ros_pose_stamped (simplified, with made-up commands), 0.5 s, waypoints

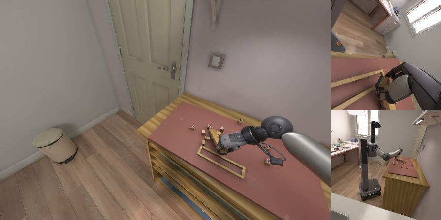R 393 -239 935, 17 -2 -99, 10 100 0, 16, tips 13 20 104, 13 59 105, 5 37 53, -8 36 47. Base. Head 0 40. Camera 135 -2 1374, 77 0 -64, 0 -100 0
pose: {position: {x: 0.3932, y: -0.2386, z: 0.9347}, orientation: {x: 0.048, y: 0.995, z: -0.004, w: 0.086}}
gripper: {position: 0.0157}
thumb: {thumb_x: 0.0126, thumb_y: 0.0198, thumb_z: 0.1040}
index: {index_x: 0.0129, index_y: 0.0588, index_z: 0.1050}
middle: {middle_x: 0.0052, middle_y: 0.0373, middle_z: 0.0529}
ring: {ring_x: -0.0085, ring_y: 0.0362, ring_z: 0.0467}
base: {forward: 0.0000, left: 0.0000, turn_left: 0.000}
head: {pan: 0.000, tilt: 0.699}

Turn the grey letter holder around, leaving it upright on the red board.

pose: {position: {x: 0.4184, y: -0.2448, z: 0.9963}, orientation: {x: 0.048, y: 0.997, z: -0.004, w: 0.061}}
gripper: {position: 0.0004}
thumb: {thumb_x: 0.0145, thumb_y: 0.0337, thumb_z: 0.1005}
index: {index_x: 0.0147, index_y: 0.0438, index_z: 0.1010}
middle: {middle_x: 0.0052, middle_y: 0.0373, middle_z: 0.0528}
ring: {ring_x: -0.0084, ring_y: 0.0362, ring_z: 0.0466}
head: {pan: 0.001, tilt: 0.700}
